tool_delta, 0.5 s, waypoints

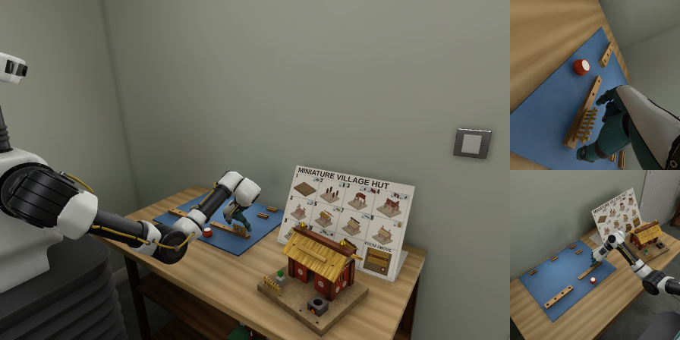R -91 610 1094, 23 92 31, -80 0 60, 58, tips 15 -3 124, 15 97 125, 6 43 74, -10 40 66, -21 39 60. Base. Camera 665, -2 33 94, 100 5 0

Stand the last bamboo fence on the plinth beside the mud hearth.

R502500504500500500491t500507500i500492500m500500499r500500500l500500500 B500500500
